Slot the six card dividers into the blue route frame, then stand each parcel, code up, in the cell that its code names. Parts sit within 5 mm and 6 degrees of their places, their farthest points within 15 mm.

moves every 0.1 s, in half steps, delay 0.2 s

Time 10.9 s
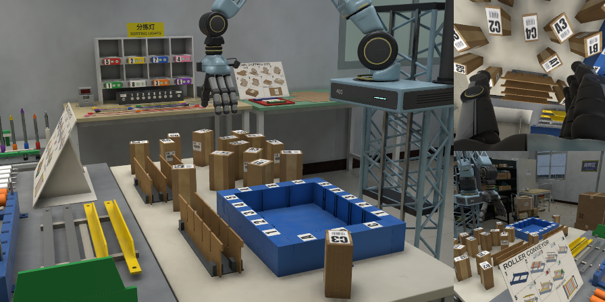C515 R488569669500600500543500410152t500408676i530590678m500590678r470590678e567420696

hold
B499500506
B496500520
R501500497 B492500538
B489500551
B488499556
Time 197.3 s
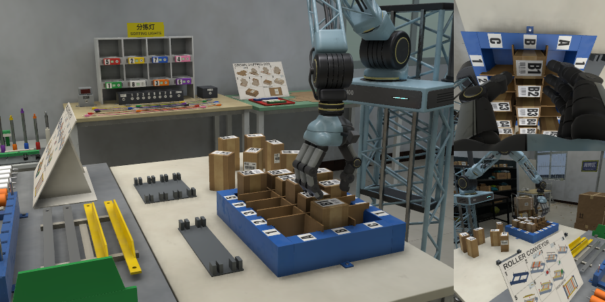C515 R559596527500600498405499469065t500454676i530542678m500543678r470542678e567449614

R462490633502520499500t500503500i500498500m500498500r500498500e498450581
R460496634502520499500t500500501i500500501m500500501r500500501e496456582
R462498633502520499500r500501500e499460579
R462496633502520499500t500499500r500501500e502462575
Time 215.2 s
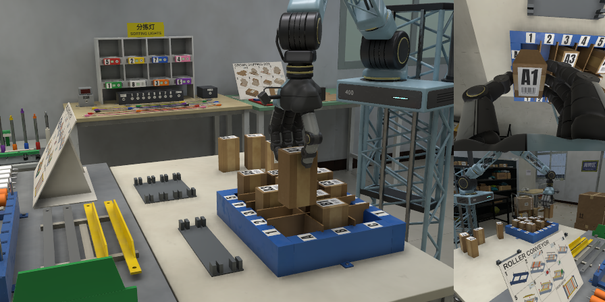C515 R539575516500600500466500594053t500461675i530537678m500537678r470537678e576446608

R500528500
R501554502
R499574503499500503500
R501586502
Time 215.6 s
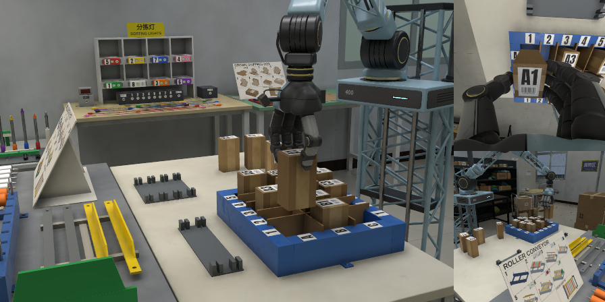C515 R538578516500600500466500594053t500461675i530537678m500537678r470537678e576447606

R502588499e482544473
R500580500
R498568501
R501550502
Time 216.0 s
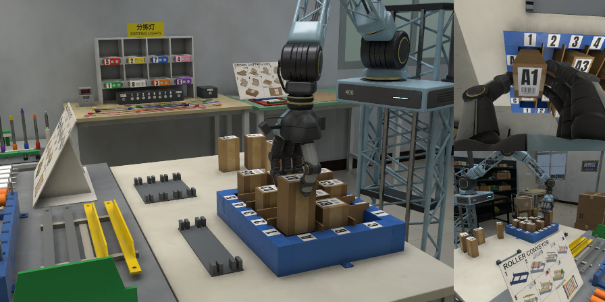C515 R539594516499600500466499594053t500461675i530537678m500537678r470537678e573455601

R501538502
R500524500
R500518500
hold
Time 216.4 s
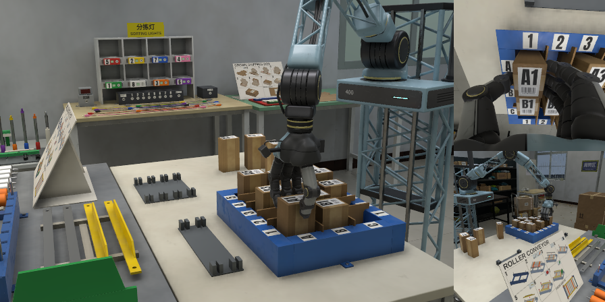C515 R538606516499600500466500594053t500461675i530537678m500537678r470537678e571461597

hold
hold
hold
R500502500t500507499i500496500m500495500r500496500
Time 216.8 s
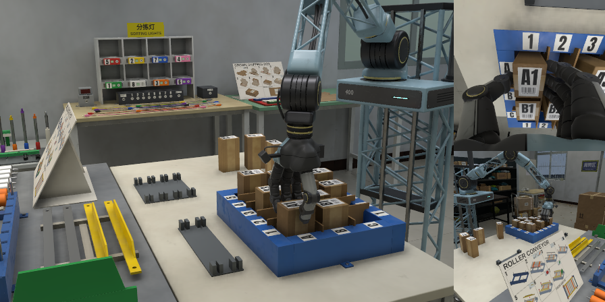C515 R538609516499600500466500594053t500461675i530537678m500537678r470537678e571463597

Rt500502500i500499500m500498500r500499500
Rt500499500i500501500m500501500r500501500
hold
Rt500499500i500501500m500501500r500501500
Rt500499500i500501500m500501500r500501500
Rt500497500i500503500m500503500r500503500
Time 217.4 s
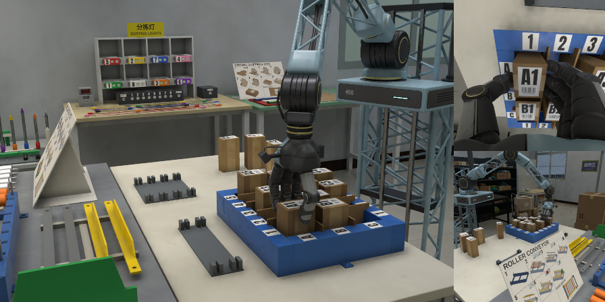C515 R538609516499600500466500594056t500459676i530538678m500538678r470539678e571463597

Rt500496500i500503500m500504500r500503500
Rt500497500m500503500
R500498500i500502500m500502500
R500486500r500501500
R500468500t500499500i500502500m500502500r500502500
R499442503i500502500e504468522
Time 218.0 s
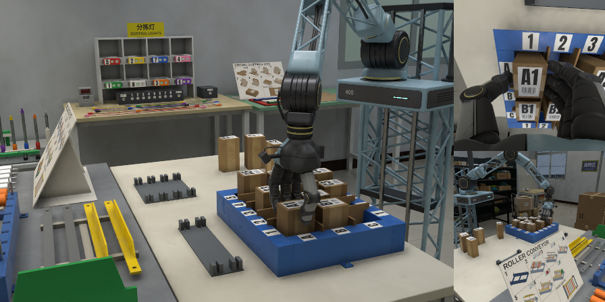C515 R538609516498600500466500594063t500456676i530541678m500542678r470541678e571463596

R499426507e506458530
R497420526e507446541
R497428553502502499500
R494450590
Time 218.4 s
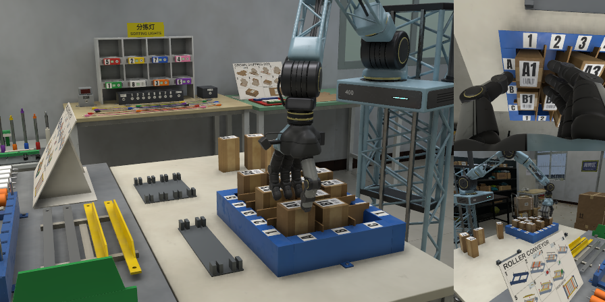C515 R538601516498600500466500594064t500455676i530543678m500543678r470543678e572457600

R491472621499504498500
R491490639499504498500
R491496643e496444580
R493498642502502499500e495450579
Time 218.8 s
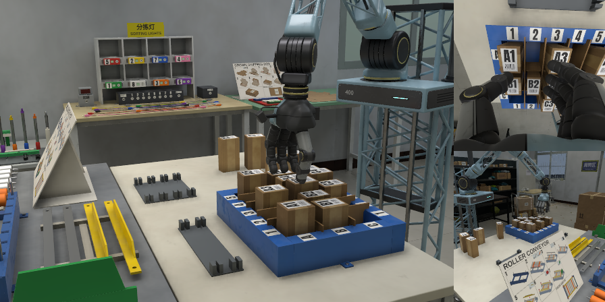C515 R537588533498600499468500595065t500455676i530543678m500543678r470543678e574443613

R491498643504504498500
R493498642
R492500640501504497500
R492500640e503466577
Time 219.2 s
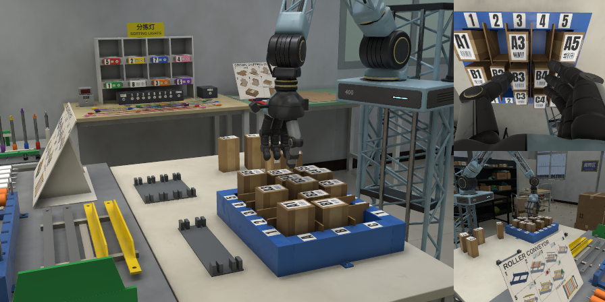C515 R535588562498600499470500595065t500455676i530543678m500543678r470543678e574432629

R491500643502504499500e503468577
R493500642502504499500e504472574
R492498640502504499500e505474573
R492498640502504499500e507476572
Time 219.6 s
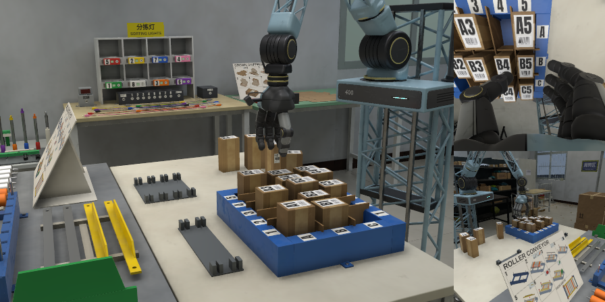C515 R534588592499600499472501596065t500455676i530543678m500543678r470543678e575424645

R493500642502504499500e507480572
R492500640502504499500e507482572
R492500640e505486573
R490498641502504499500
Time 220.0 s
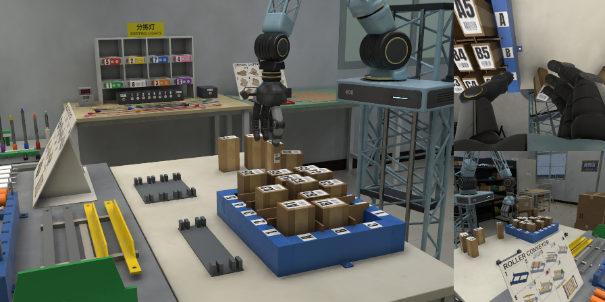C515 R532587617499600499475500597065t500455676i530543678m500543678r470543678e576419661

R493500642
R493500638502504499500
R492500636
R491500634500504500500e508498574
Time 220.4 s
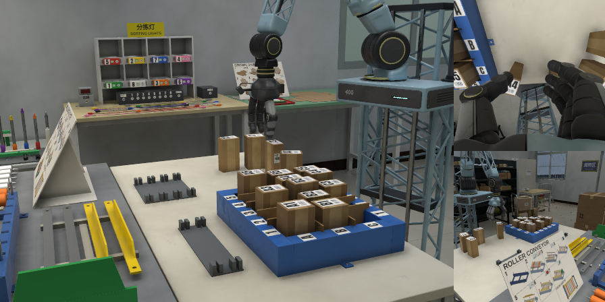C515 R530588650500600500477500597065t500455676i530543678m500543678r470543678e578416676

R493502633e509502576
R492502636502504499500e508504574
R492504636
R493504624502504499500
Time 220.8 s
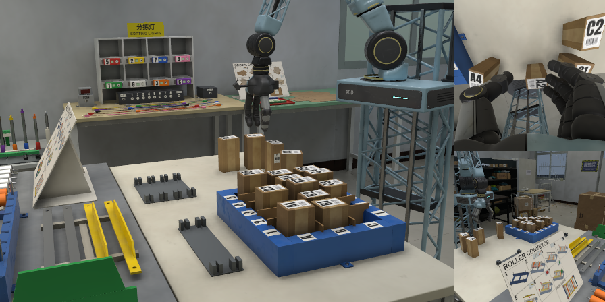C515 R528588678500600499479501598065t500455676i530543678m500543678r470543678e580416692

R495506610
R495508588
R497512566503502501500
R498518541
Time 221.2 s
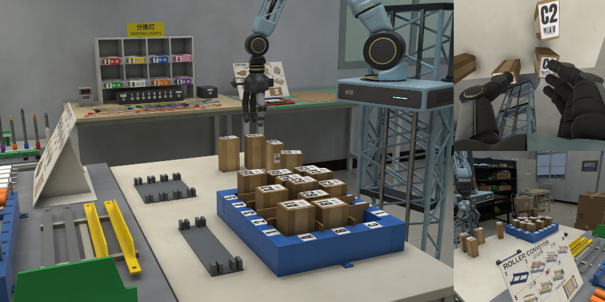C515 R527589704500600499482501598065t500455676i530543678m500543678r470543678e581417706

R498526519
R500528504
R500526500
R502514499500500500500
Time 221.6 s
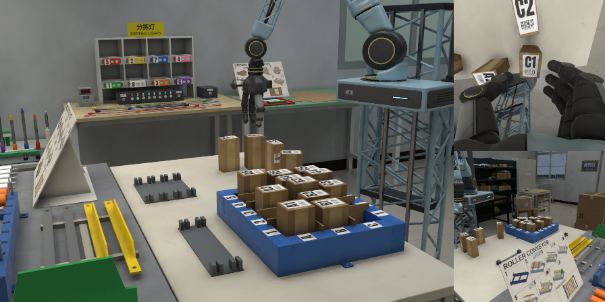C515 R526592714500600500482500598065t500455676i530543678m500543678r470543678e578420711

hold
R500500500
hold
hold
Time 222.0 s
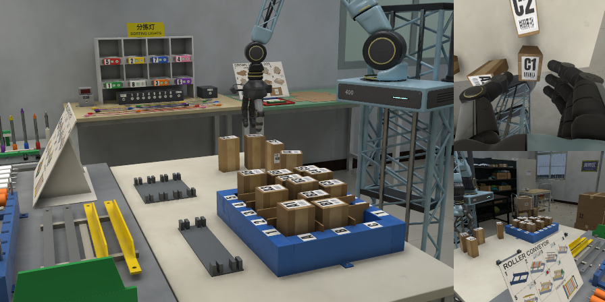C515 R526596714500600500483500598065t500455676i530543678m500543678r470543678e575422712

hold
R500512500
R498524501
R498538501e470524513
R499544503499500503500e466528513
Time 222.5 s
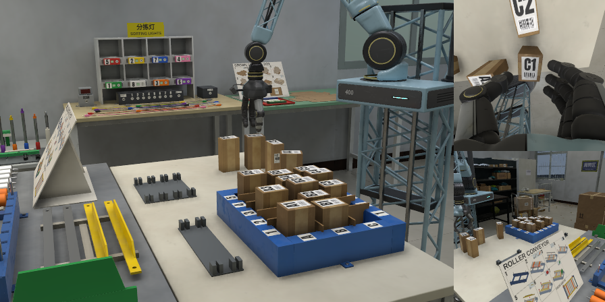C515 R526596714500600500483500598065t500455676i530543678m500543678r470543678e575422712

R501546502e461530506
R500542500t500502500i500499500m500498500r500498500e462528501
R499532498t500505500i500495500m500495500r500495500e470522499
R502522499e479516499
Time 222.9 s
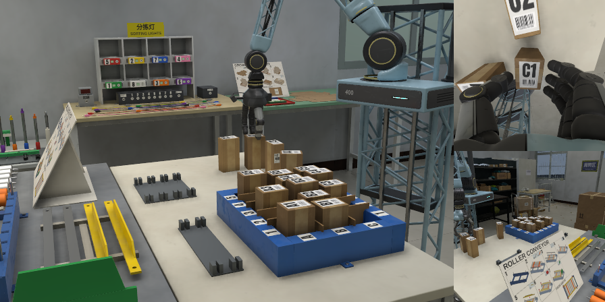C515 R526605714499600499482500598065t500455676i530543678m500543678r470543678e568428714

R500510500t500505500i500495500m500495500r500495500e489508496
Rt500505500i500495500m500495500r500495500e496504497
R500500500t500502500i500499500m500499500r500499500
Rt500505499i500498500m500498499r500498500
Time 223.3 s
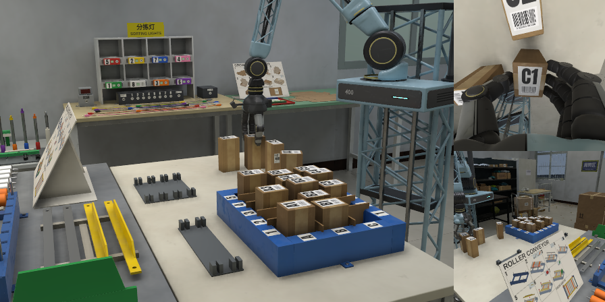C515 R526610714499600500482500598057t500459676i530539678m500539678r470539678e563431714

R502498499t500509498i500497499m500496499r500497499
R500486500r500496499
R500468500t500510498i500495499m500494499r500494499
R500438500
R501410497
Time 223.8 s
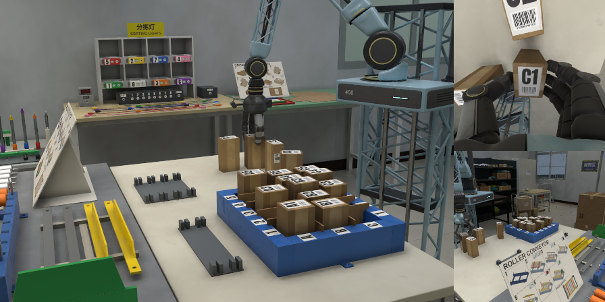C515 R526610714499600500482500598054t500461675i530538678m500538678r470538678e564431713

R503386492e598432487
R505376479e609432477
R513378458499498498500e606436458
R519390435e600444441
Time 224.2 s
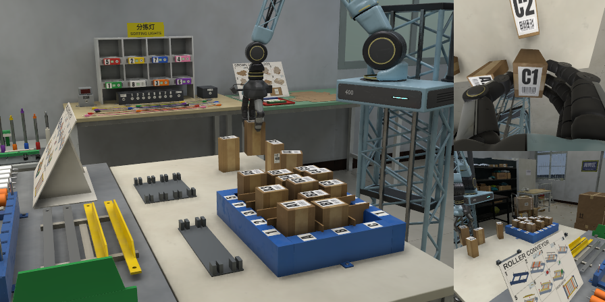C515 R526596714499600500482500598053t500461675i530537678m500537678r470537678e579420711

R525412407499498498500e583456434
R533438387499496498500e566468436
R537466377499496498500e546478444
R538484371499496498500e530486452
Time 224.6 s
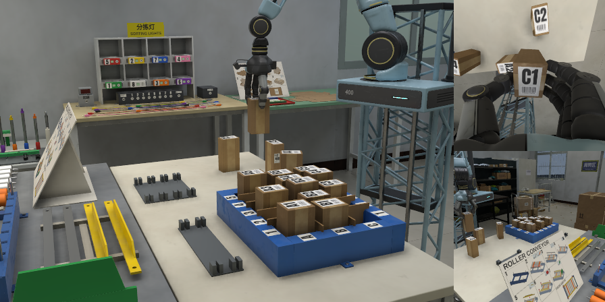C515 R530570701499600500481500598053t500461675i530537678m500537678r470537678e599408700

R538496369
R539500369497496499500
R539502369497496499500
R539502369499496498500
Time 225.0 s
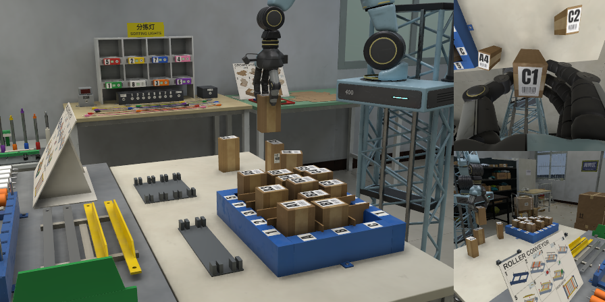C515 R537565679499600501479499598053t500461675i530537678m500537678r470537678e607404689

R538502369499496498500
R538502367497496499500
R539500369e483506470
R539500369498496501500
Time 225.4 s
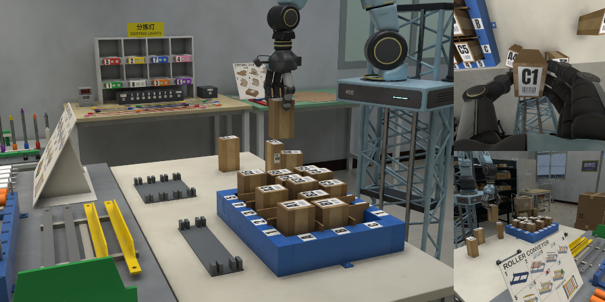C515 R546566649500600501476499597053t500461675i530537678m500537678r470537678e607404681

R538502369
R538502367497496499500
R537500368497496499500
R538500371497496499500e462520450
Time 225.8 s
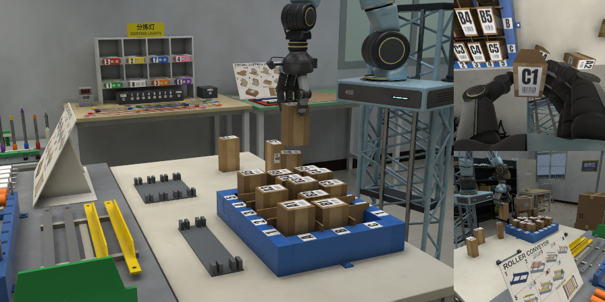C515 R553566626499600501474499597053t500461675i530537678m500537678r470537678e604405673

R538502371499496498500e460522446
R538502369497496499500e463524440
R539502369497496499500e469526433
R540500370497496499500e471528429
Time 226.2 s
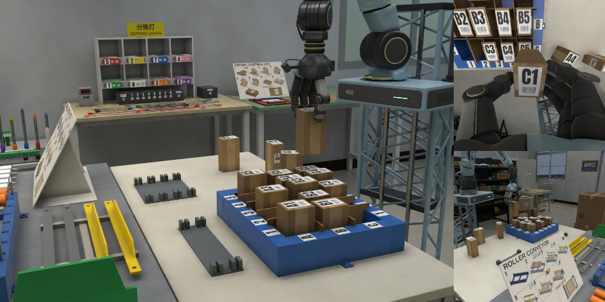C515 R562566595500600501472499596053t500461675i530537678m500537678r470537678e597409662

R538502371e474532426
R538502371498496501500e478536424
R539504373e481540422
R536504379498496501500e484540423
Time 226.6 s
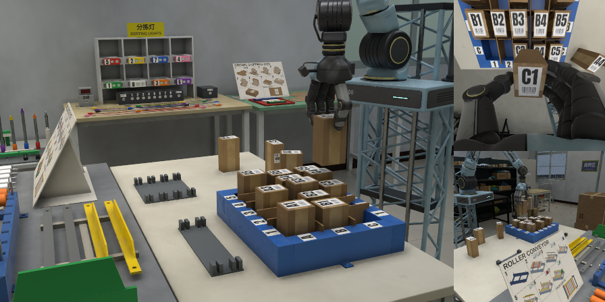C515 R570566568500600501469499595053t500461675i530537678m500537678r470537678e590415647

R531506393
R526508409497498499500
R521510431497498499500
R515512450498498501500
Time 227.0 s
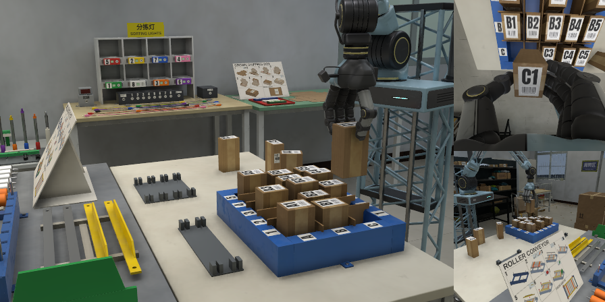C515 R578567543500600501467499594053t500461675i530537678m500537678r470537678e587423631

R509520473
R505526488
R500526500e505508484
R498520501e511504486
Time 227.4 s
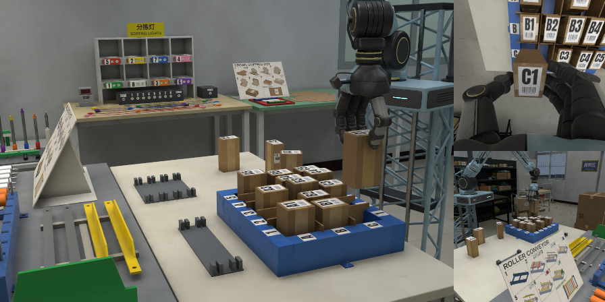C515 R582570532500600501466499594053t500461675i530537678m500537678r470537678e587428622

R500510500e509500491
hold
hold
hold
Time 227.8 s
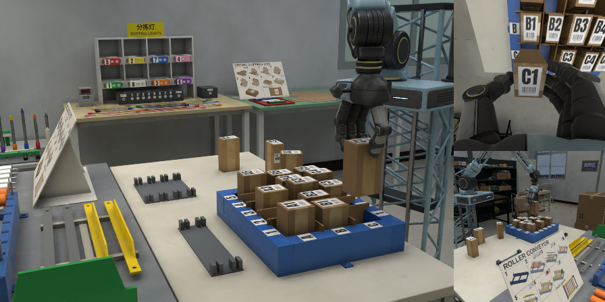C515 R582575532500600500466500594053t500461675i530537678m500537678r470537678e588430619

R501512502
R499528503498498501500
R499554503e507518470
R498574501e522524451
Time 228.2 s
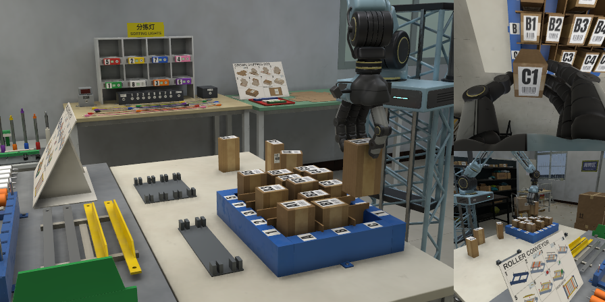C515 R582575532500600500466500594053t500461675i530537678m500537678r470537678e588430618

R502588499e522532442
R502588499e518536442
R499580503e514536448
R498568501
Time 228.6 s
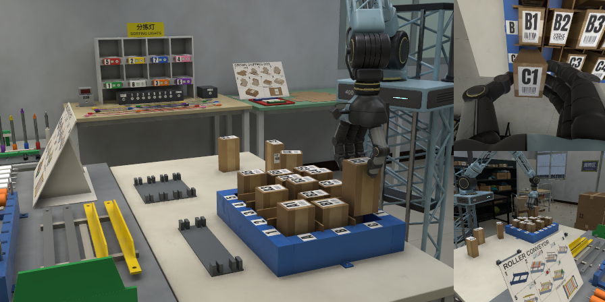C515 R581590532500600499465500594053t500461675i530537678m500537678r470537678e590435610

R500552500
R501538502
R501524502
R501518502
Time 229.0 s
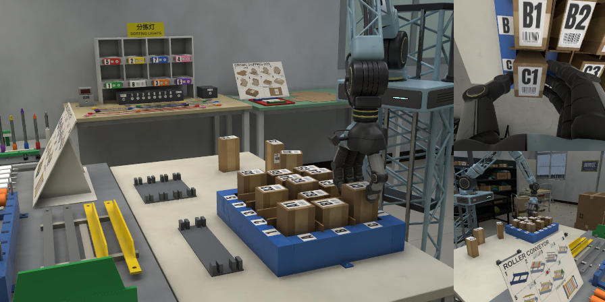C515 R581603532500600500465500594053t500461675i530537678m500537678r470537678e591442600

Re509504491
R500502500
hold
hold
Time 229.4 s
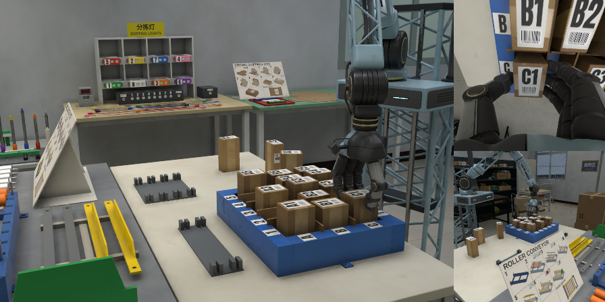C515 R581609532500600500465500594053t500461675i530537678m500537678r470537678e592445598

R498502501t500507499m500496499r500496499
Rt500502500i500499500m500499500r500499500
Rt500499500i500501500m500501500r500501500
hold
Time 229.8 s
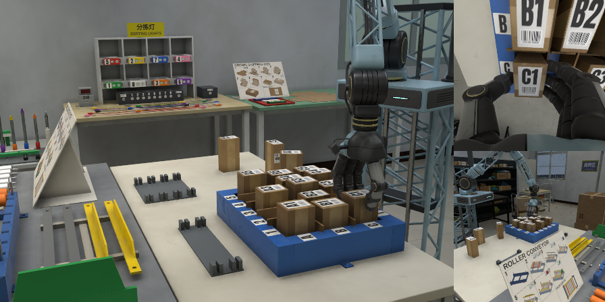C515 R581609532500600499465501594053t500461675i530537678m500537678r470537678e592445598

Rt500499500i500501500m500501500r500501500
Rt500499500i500501500m500501500r500501500
Rt500497500i500503500m500503500r500503500
Rt500496500i500503500m500503500r500503500
Rt500497500
R500498500m500502500
R500486500i500501500r500501500
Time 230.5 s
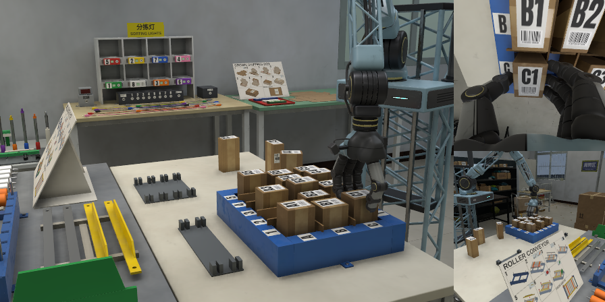C515 R581609532500600499465501594060t500457676i530541678m500541678r470541678e592445598

R500470500t500498500i500502500m500502500r500502500
R500452500t500495500i500506500m500505500r500505500
R498444505t500492500i500509500m500508500r500509500
R492446524t500492500i500508500m500508500r500508500
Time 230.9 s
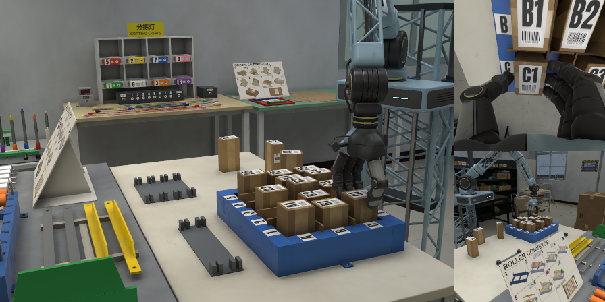C515 R581606532500600499465501594063t500456676i530542678m500542678r470542678e593443599

R485456550r500506500
R474466587e487454567
R468474614499500498500e481450579
R461480631e481452583
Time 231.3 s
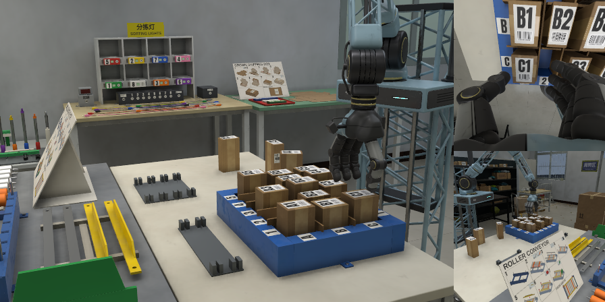C515 R580596537499600499465501594079t500448676i530550678m500550678r470550678e594435607

R461484636e483456582
R461490636500502500500e483462582
R461492636
R460494639
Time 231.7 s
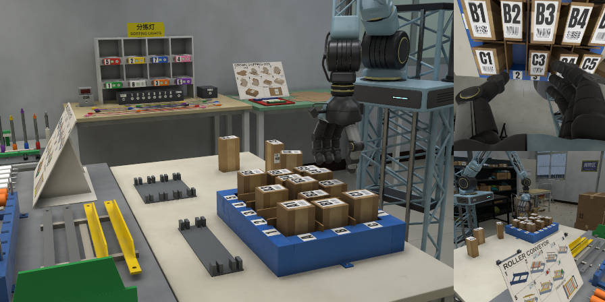C515 R572591562500600498465502594081t500447676i530551678m500551678r470551678e591425624

R461496636501500497500
R461496636
R459496637e498478568
R461496636500500500500e509480554
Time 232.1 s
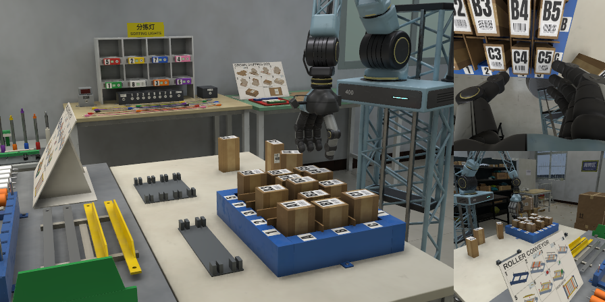C515 R564590590500600497466503594081t500447676i530551678m500551678r470551678e588418640

R462496635e512482546
R463496637500502500500e511484544
R463496637e507488541
R465496636502500499500e504492538
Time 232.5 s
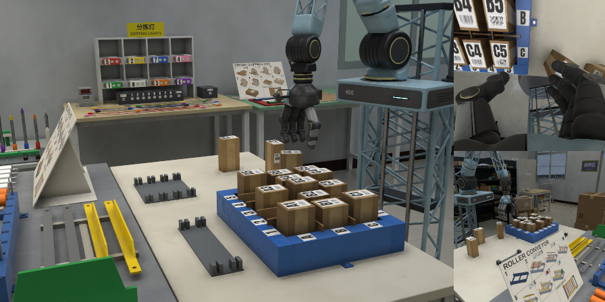C515 R556589618501600496466504594081t500447676i530551678m500551678r470551678e588414654

R465496636502500499500e500494536
R469496639e496496533
R472496637500500500500e494498532
R478498630e490500538
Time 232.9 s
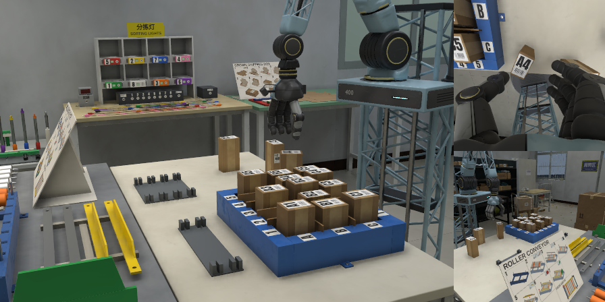C515 R548588646501600496467505594081t500447676i530551678m500551678r470551678e589412663

R484500620
R489506599502500499500
R494512577
R496526547
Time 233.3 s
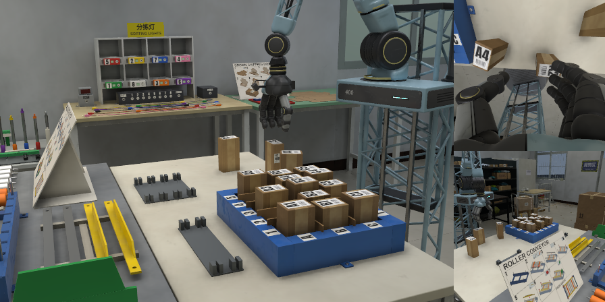C515 R544588670501600495467506594081t500447676i530551678m500551678r470551678e587412673

R498534523
R501534506
R500524500
R502512499
